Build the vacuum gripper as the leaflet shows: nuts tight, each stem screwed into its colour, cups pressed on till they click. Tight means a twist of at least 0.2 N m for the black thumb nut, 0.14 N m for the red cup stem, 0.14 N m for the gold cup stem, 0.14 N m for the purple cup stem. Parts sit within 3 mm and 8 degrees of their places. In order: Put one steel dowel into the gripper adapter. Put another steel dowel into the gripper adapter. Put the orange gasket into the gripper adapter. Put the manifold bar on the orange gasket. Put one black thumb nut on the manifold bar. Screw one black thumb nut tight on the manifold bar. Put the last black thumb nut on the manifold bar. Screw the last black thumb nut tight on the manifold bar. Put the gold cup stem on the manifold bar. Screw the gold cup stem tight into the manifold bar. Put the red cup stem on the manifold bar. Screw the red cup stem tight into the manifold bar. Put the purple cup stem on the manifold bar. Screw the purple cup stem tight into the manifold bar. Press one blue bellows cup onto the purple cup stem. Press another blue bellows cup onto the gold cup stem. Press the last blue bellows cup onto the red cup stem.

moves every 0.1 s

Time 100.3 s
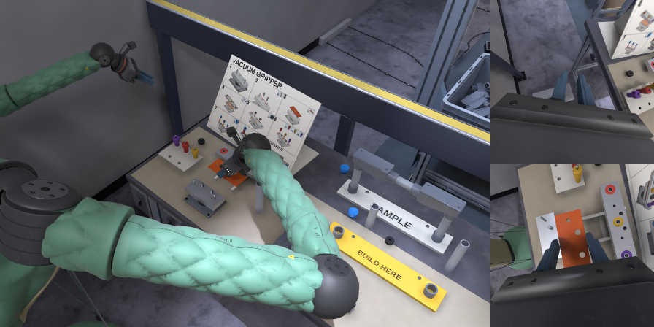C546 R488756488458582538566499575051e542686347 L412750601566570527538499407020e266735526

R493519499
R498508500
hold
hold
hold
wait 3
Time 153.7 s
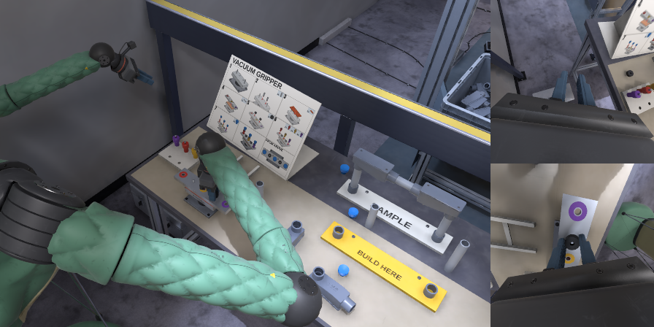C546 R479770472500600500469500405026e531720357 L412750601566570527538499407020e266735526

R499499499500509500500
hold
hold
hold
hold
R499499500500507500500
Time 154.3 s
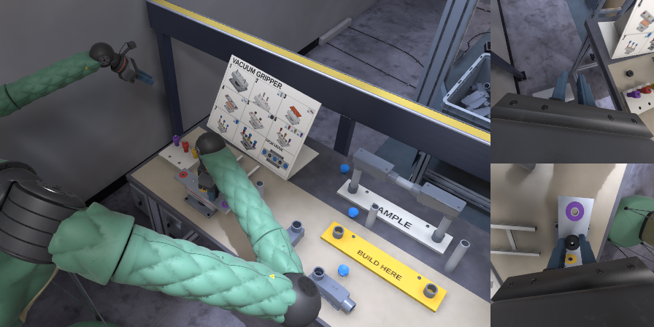C546 R480770472500600500462500407026e531721357 L412750601566570527538499407020e266735526

R499499500500512500500
R499499499500510500500
hold
hold
R499499499500501500510
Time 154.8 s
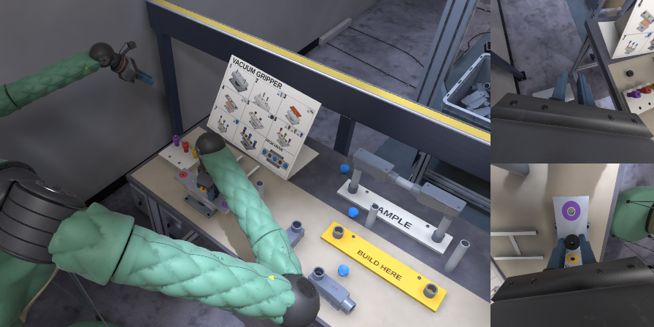C546 R479770472500600500453500412026e530722357 L412750601566570527538499407020e266735526

hold
R499498499
hold
R500498500
hold
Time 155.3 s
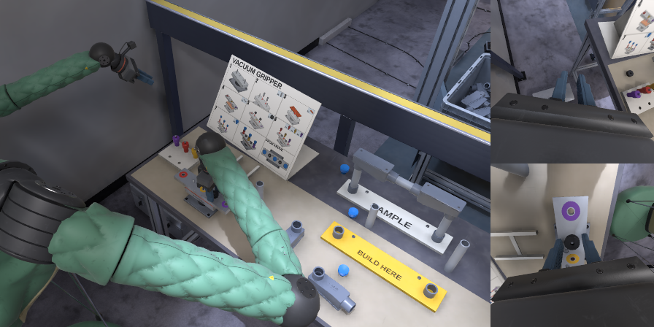C546 R479770472500600500452500412036e530722357 L412750601566570527538499407020e266735526

hold
hold
R499490500500499500500
R498481502500496500500e504494510
R496479513500483500500
R494483525500470500514
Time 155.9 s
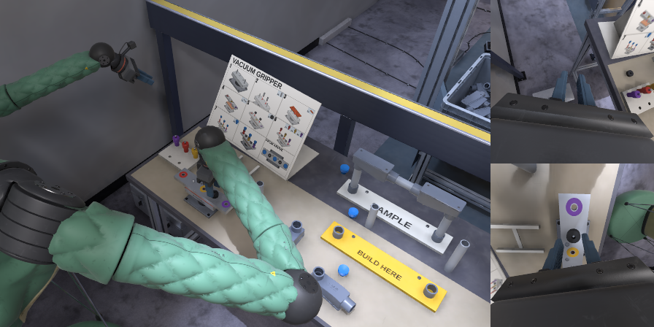C546 R479765473500600500457500410036e532720360 L412750601566570527538499407020e266735526

R491488535500463500500
R490491538500460500500
R490492540500458500500
R491493539501459500500
R490495539501459500500
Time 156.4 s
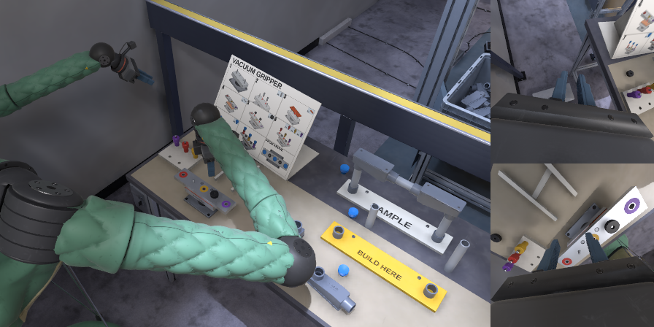C546 R474760495500600499533499406050e530719383 L412750601566570527538499407020e266735526

R490497539501459500500
R490498540501458500500
R491499539500459500500
R491500539500459500500
R491501539501459500500
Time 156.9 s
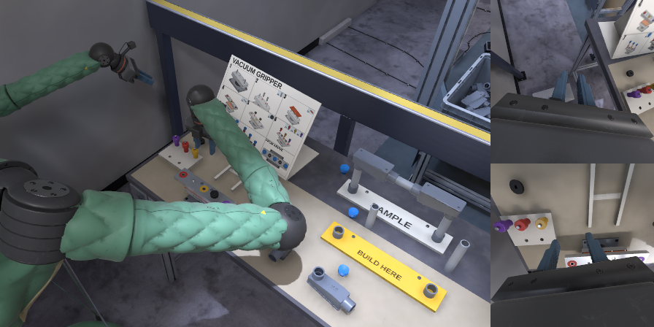C546 R470760514500600499586500449050e526716405 L412750601566570527538499407020e266735526

R492503538501460500500
R491505537501460500500
R491508538501458500500
R492510537501459500500
R492514536501458500500
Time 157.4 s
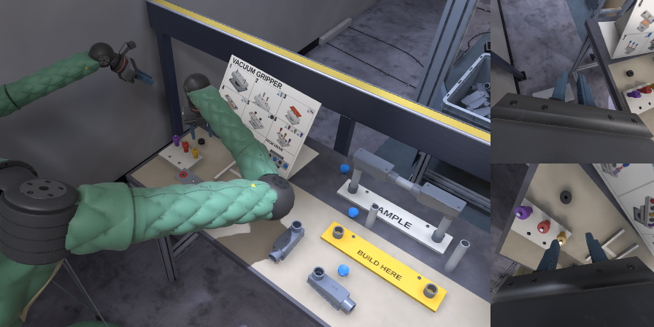C546 R465764537500600499596500529050e520711424 L412750601566570527538499407020e266735526

R492518533501460500500
R494521527501467500500
R495523521500475500500
R498520511500487500500
R499516505
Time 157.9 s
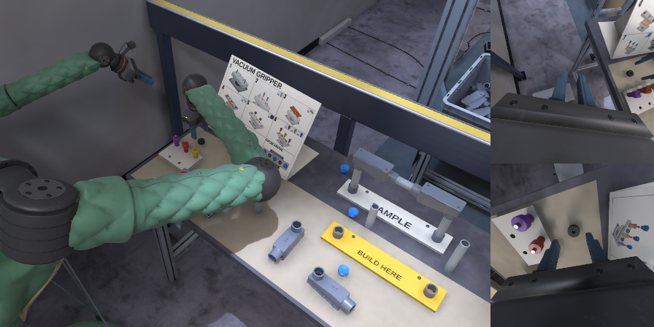C546 R461776551500600499567501574050e512711436 L412750601566570527538499407020e266735526

R500509501
R500501499501500500500
hold
hold
hold
R500499499
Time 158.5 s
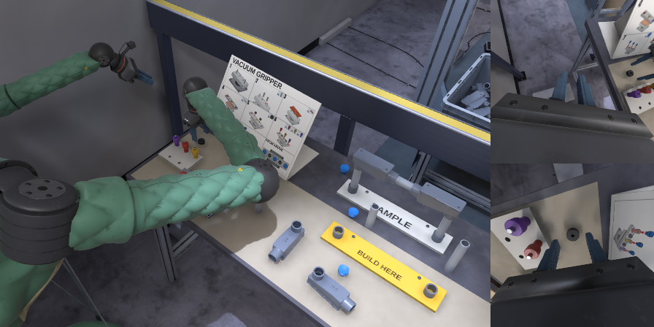C546 R461778552500600500567500574050e512712436 L411750601566570527538499407020e266735526

hold
R501499498
R501499498
hold
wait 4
R500507499500500500486
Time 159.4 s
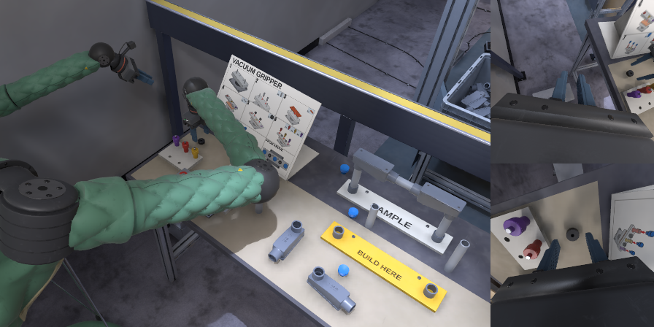C546 R462778552500600500567500574050e512712435 L412750601566570527538499407020e266735526

R501515499
R501518499
R500514499
R500508498
R501502498
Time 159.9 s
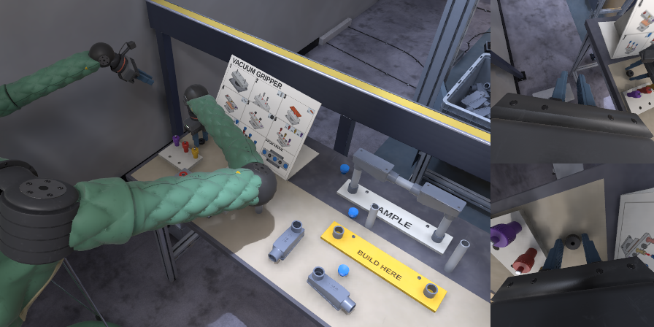C546 R461786552500600500567500574036e510715435 L412750601566570527538499407020e266735526

R501499499
R500499499500500500464
hold
hold
hold
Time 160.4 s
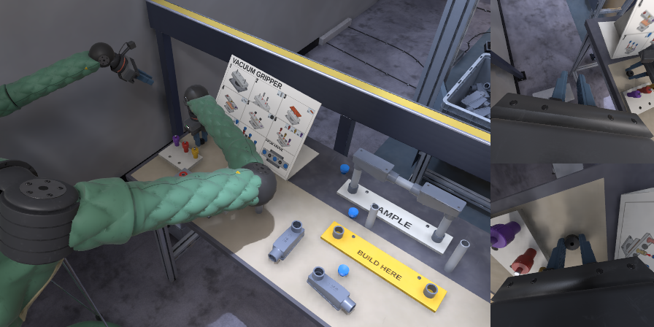C546 R462786552500600499567500574026e510715435 L412750601566570527538499407020e266735526

hold
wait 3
R500490498501494500500
R500482497501486500500
R500473494500475500500
R500468489499467500500
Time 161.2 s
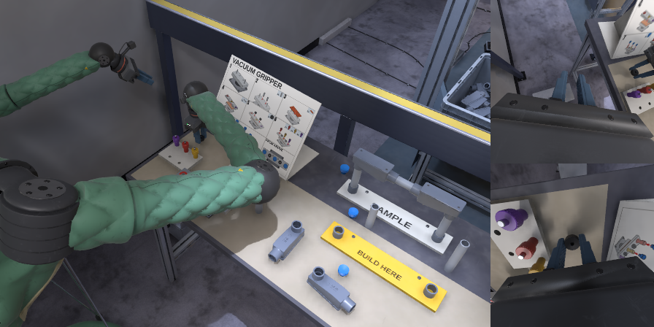C546 R462780551501600500550499586026e513711435 L412750601566570527538499407020e266735526

R500465483499462501500
R500467477500459501500
R500472472500459500500
R501475468499459500500
R500479466499459500500
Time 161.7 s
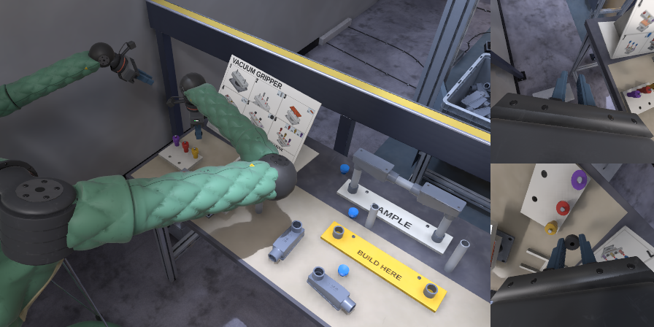C546 R462765539501600501480500598026e523699428 L412750601566570527538499407020e266735526

R499484463500459500500
R499487461500459500500
R500490461499460500500
R500494461499459500500
R500497461499459500500
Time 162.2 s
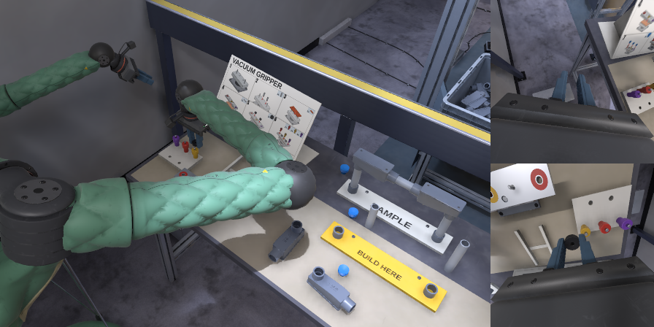C546 R461759519501600501417500556026e532692414 L412750601566570527538499407020e266735526

R500500461499460500500
R500502460500460501500
R500503461500459501500
R500505461500460500500
R499507464500467500500
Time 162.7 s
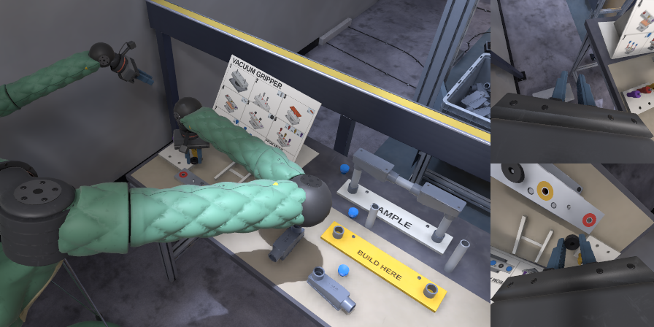C546 R462760501500600501400500492026e538688399 L412750601566570527538499407020e266735526

R499509467499475500500
R499510476499486500500
R499510485
R499506492
hold
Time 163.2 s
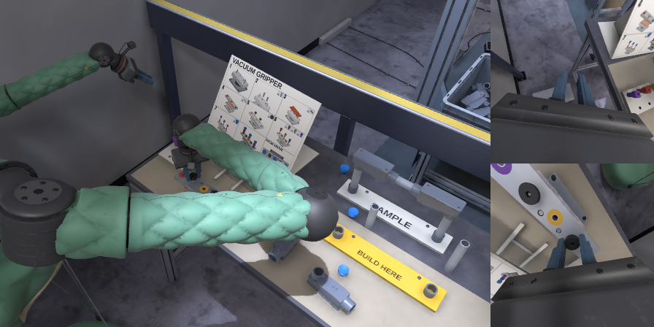C546 R461766487499600500407500462026e540688391 L412750601566570527538499407020e266735526

hold
hold
hold
hold
hold
R499498500
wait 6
R500500499
